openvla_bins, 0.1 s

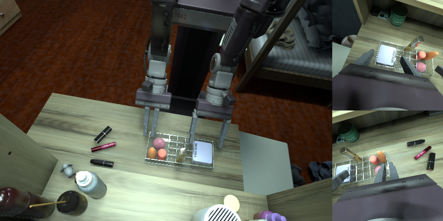R -58 75 634, -15 95 29, -99 -15 -2, 14. L 137 108 633, -14 95 29, -99 -14 -1, 90. Camera 652, 10 -54 -83

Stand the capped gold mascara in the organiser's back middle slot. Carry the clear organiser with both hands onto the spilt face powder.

128 133 131 128 128 128 32 127 132 130 128 128 128 209
